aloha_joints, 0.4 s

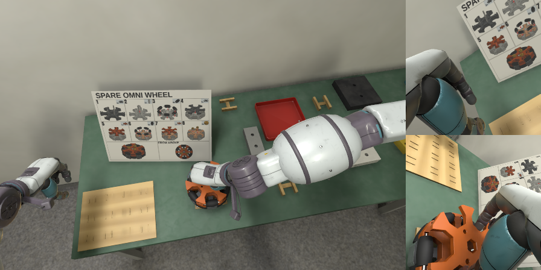R joints 145 32 -113 122 59 -52 52, 667 51 896, 18 -14 -97, 66 75 1, 47, tips 21 12 153, 21 103 154, 9 56 79. L joints 150 73 -110 97 91 -56 12, 781 469 990, 0 0 -100, -97 24 0, 14, tips 21 -34 153, 23 -82 155, 8 -54 93. Torso joints 315. Base. Camera 397 148 1687, 48 -16 -86, -36 -93 -3
[2.613, 1.274, -1.921, 1.699, 1.586, -0.986, 0.201, 0.11, 0.021, -0.034, 0.153, 0.023, -0.082, 0.155, 0.008, -0.054, 0.093, 2.523, 0.551, -1.968, 2.125, 1.022, -0.913, 0.907, 0.39, 0.021, 0.012, 0.153, 0.021, 0.103, 0.154, 0.009, 0.056, 0.079, 0.315, 0.000, 0.000, 0.000]

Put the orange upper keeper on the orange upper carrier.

[2.613, 1.274, -1.921, 1.699, 1.586, -0.986, 0.202, 0.12, 0.021, -0.034, 0.153, 0.023, -0.082, 0.154, 0.008, -0.054, 0.093, 2.509, 0.544, -1.973, 2.117, 1.014, -0.921, 0.912, 0.26, 0.022, 0.029, 0.152, 0.022, 0.087, 0.154, 0.009, 0.056, 0.079, 0.315, 0.000, 0.000, 0.000]
